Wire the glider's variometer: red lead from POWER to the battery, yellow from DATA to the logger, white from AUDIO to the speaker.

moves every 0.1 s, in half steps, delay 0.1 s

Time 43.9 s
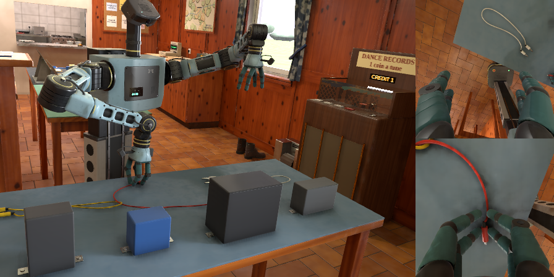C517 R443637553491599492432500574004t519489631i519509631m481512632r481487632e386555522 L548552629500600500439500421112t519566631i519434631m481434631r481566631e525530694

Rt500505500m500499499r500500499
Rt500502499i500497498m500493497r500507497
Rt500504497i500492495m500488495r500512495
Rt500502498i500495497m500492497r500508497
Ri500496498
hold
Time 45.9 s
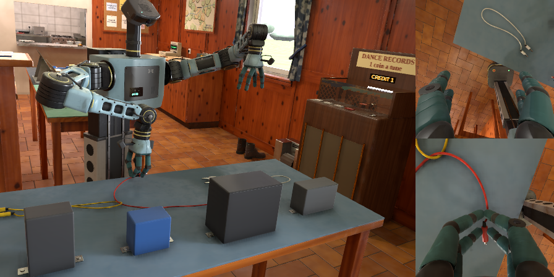C517 R443629553491599492432500574000t519492631i519506631m481511631r481488631e384553522 L548552629500600500439500421112t519566631i519434631m481434631r481566631e525530694

R521474486
R531454485
R532440495
R510440528
R486450558
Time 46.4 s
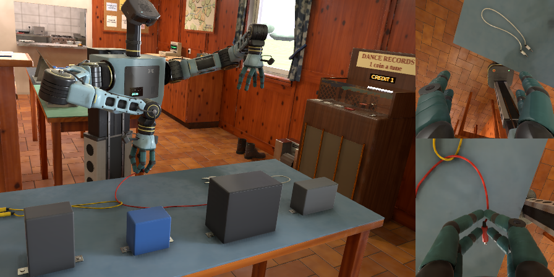C517 R448621552491599492432500574000t519492631i519506631m481511631r481488631e387549522 L549552629500600500439500421112t519566631i519434631m481434631r481566631e525530694

R467466574
R464478571
R473488550
hold
hold
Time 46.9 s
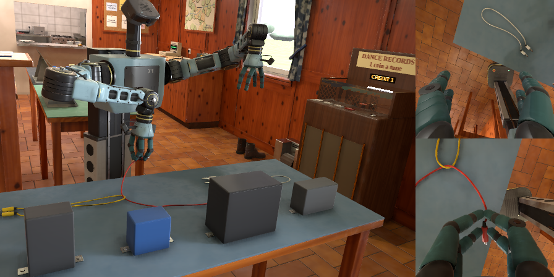C517 R443616563491599492432500574000t519492631i519506631m481511631r481488631e388548522 L548552629500600500439500421112t519566631i519434631m481434631r481566631e525530694

hold
hold
hold
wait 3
B502501500
B507502500
